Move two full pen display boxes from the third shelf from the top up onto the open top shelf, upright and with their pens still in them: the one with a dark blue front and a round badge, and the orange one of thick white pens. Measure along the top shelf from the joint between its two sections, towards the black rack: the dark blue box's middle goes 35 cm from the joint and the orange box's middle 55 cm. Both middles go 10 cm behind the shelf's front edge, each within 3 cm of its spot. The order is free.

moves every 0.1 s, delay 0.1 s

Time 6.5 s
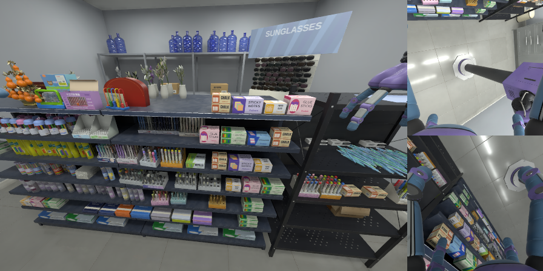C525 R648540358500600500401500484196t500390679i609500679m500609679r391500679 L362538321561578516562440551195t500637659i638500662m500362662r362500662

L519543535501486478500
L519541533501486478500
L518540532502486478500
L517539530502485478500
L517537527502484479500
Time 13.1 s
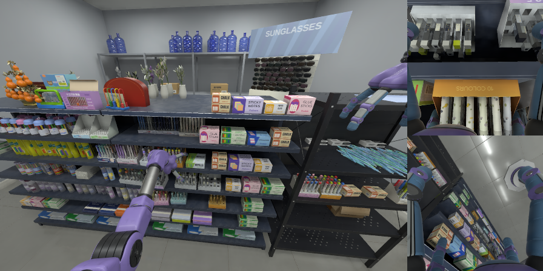C525 R648540358500600500401500484196t500390679i609500679m500609679r391500679 L446653446507573568424548456195t500626668i626500669m500374669r372500667

Lm500500499r502500501
Lt500495504i494500505m500508505
Lt500489508i489500508m500514509
Lt500489508i488500508m500512508
Lt500490506i487500507m500498498
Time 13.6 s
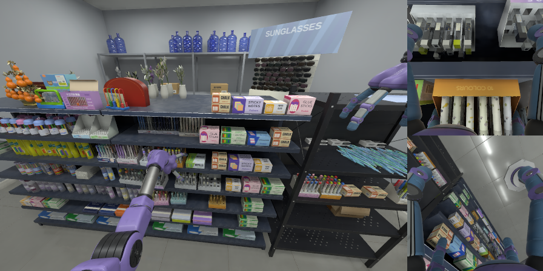C525 R648540358500600500401500484196t500390679i609500679m500609679r391500679 L446653446508573568424549456195t500619673i620500673m501379672r373501668

Lt500492504i487500504m499497497
Lt500493503i489500503
Lt500494502i492500501
Lt500495501
Lt500496500
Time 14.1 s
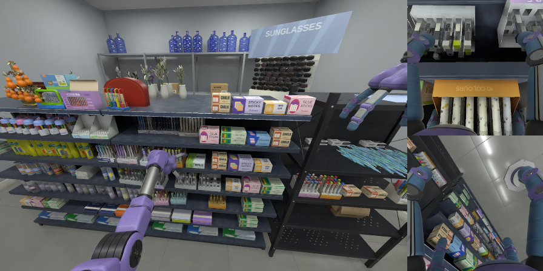C525 R648540358500600500401500484196t500390679i609500679m500609679r391500679 L446654446507573568424548456195t500606679i603500679m500376670r373501668

Li499500500
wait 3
Lt500502500
Lt500508498i495500502m500505503r505499503
Lt500504499i489500502m500510504r510499505
Lt500499500i486500503m500513506r513499506
L500501500t500497501
hold
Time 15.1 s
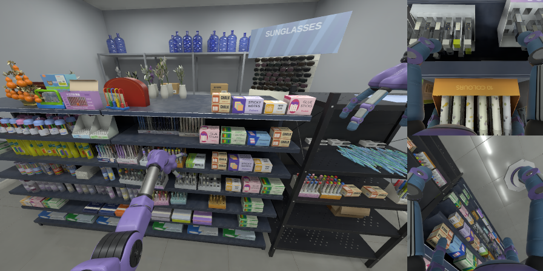C525 R648540358500600500401500484196t500390679i609500679m500609679r391500679 L446653446507573568424549456195t500607678i591500681m502381672r377501670

hold
Lm498508503
Li499500500
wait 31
Lt500501499i502500499m498505502r507498503
Lt500499500i499500500m498507503r509498504
Li498500501m498509504r510498505
Lt500498501i497500501
Li498500500
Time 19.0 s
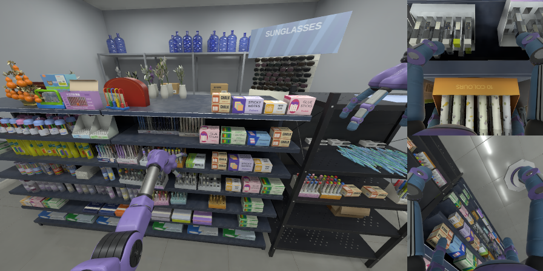C525 R648540358500600500401500484196t500390679i609500679m500609679r391500679 L446653446507573568424549456195t500606679i586500682m502383673r379502671

Lr510498504
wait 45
L500503499
L500502499
hold
L500501499
L500500499
hold
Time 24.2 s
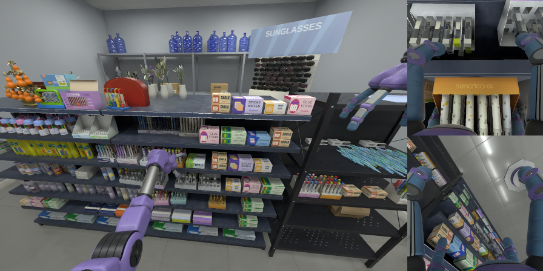C525 R648540358500600500401500484196t500390679i609500679m500609679r391500679 L446652446507573568424549456195t500605679i585500682m503383673r380503671

L500500500
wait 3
Lt500503499i505500499m497504501r504497502
Lt500499500i499500500m497508503r509497504
L500499500i497500501m497510504r510497505
Lt500497501i496500501
hold
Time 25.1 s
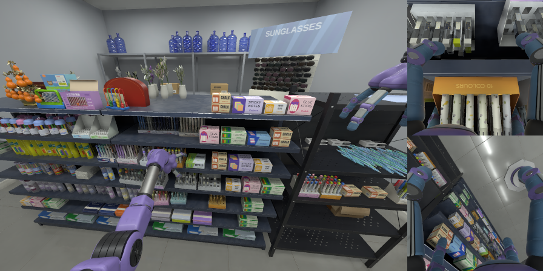C525 R648540358500600500401500484196t500390679i609500679m500609679r391500679 L446652446507573568424548456195t500605679i585500682m503384673r381503671

Li499500500r510496504
hold
hold
L500501499
hold
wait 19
